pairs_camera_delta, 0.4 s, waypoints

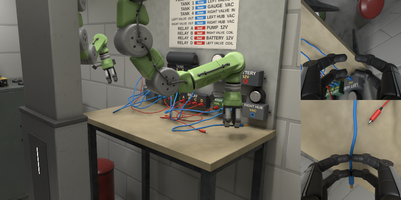R 320 109 1127, 0 98 21, 12 -21 97, 0, tips 19 -8 130, 18 8 130, -18 9 129, -18 -9 130. L -219 -103 1690, 29 93 22, -6 -21 98, 14, tips 19 15 130, 18 -15 130, -18 -15 130, -18 15 130. Base. Camera 395, 0 -98 -21

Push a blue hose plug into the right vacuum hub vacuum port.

R: position x=+8 y=-111 z=-32 rotation rx=-0.3 ry=-22.4 rz=-4.6 thumb thumb_x=+0 thumb_y=+13 thumb_z=-9 index index_x=+0 index_y=-21 index_z=-15 middle middle_x=+0 middle_y=-20 middle_z=-14 ring ring_x=+0 ring_y=+20 ring_z=-14 | L: position x=+0 y=+0 z=+0 grip=-1 thumb thumb_x=+0 thumb_y=+0 thumb_z=+0 index index_x=+0 index_y=+0 index_z=+0 middle middle_x=+0 middle_y=+0 middle_z=+0 ring ring_x=+0 ring_y=+0 ring_z=+0 | base forward=+0 left=+0 turn_left=+0.0
